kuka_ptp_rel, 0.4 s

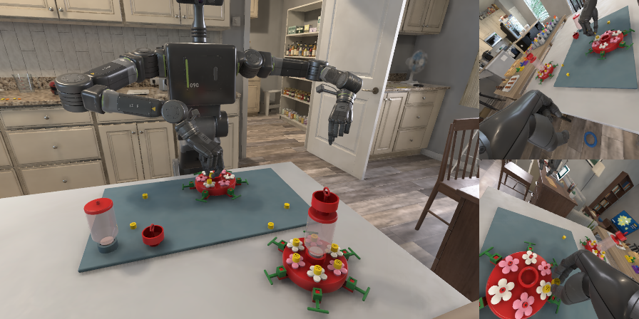R joints 75 41 -93 111 62 -47 21, 427 -49 96, 0 0 -100, 56 83 0, 7, tips 16 36 125, 24 58 126, 6 57 125, -10 41 58, -21 41 52. L joints 36 85 -41 100 108 -55 -40, 412 413 164, 0 -1 -100, -70 71 -1, 16, tips 15 -25 125, 15 -69 125, 6 -43 74, -10 -41 65, -22 -39 60. Torso joints 330. Base. Camera 1160 -195 462, -87 29 -39, 31 95 2

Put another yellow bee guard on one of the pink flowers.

R: PTP_REL {A1 -2.85, A2 -4.28, A3 -0.06, A4 10.96, A5 -12.61, A6 -8.63, A7 16.09}
R: GRIP(0.0)
R: SET_thumb({thumb_x -0.5, thumb_y 1.0, thumb_z 0.1})
R: SET_ring({ring_x 0.1, ring_y 1.3, ring_z -1.5})
L: PTP_REL {A1 0.11, A2 0.05, A3 0.07, A4 0.08, A5 -0.01, A6 -0.12, A7 0.12}
L: GRIP(16.1)
SET_torso({t1 -1.0})
